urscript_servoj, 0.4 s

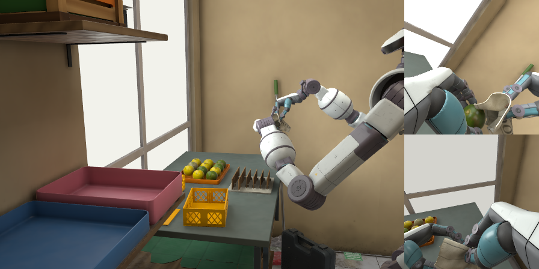R joints 77 35 -29 107 56 -78 53, 797 -104 251, 0 57 -82, 100 1 0, 0, tips 20 46 154, 34 61 155, 9 62 155. L joints 62 22 -27 102 59 -49 58, 803 -47 198, 0 -94 -35, -100 0 -1, 45, tips 21 -24 153, 34 -89 154, 9 -90 155. Torso joints 416. Base. Camera -346 1654 574, 69 -70 -19, -71 -70 -2
servoj([1.3363, 0.6125, -0.5011, 1.8648, 0.9842, -1.3632, 0.9321]) # right
rq_move(255) # right
set_thumb([0.020, 0.046, 0.154]) # right
set_index([0.034, 0.061, 0.155]) # right
set_middle([0.009, 0.062, 0.155]) # right
servoj([1.0841, 0.3854, -0.4729, 1.7871, 1.0302, -0.8523, 1.0099]) # left
rq_move(159) # left
set_thumb([0.021, -0.024, 0.153]) # left
set_index([0.034, -0.089, 0.154]) # left
set_middle([0.009, -0.090, 0.155]) # left
set_torso([0.416])
set_base([0.000, 0.000, 0.0000])

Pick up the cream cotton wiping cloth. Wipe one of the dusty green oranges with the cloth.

servoj([1.3957, 0.6430, -0.4604, 1.8557, 1.0563, -1.4240, 0.9178]) # right
set_thumb([0.022, 0.061, 0.150]) # right
set_index([0.032, 0.056, 0.153]) # right
set_middle([0.008, 0.056, 0.152]) # right
servoj([1.1612, 0.5099, -0.4739, 1.7301, 1.1380, -0.9532, 0.8551]) # left
rq_move(191) # left
set_thumb([0.022, -0.035, 0.151]) # left
set_index([0.033, -0.084, 0.153]) # left
set_middle([0.009, -0.085, 0.153]) # left
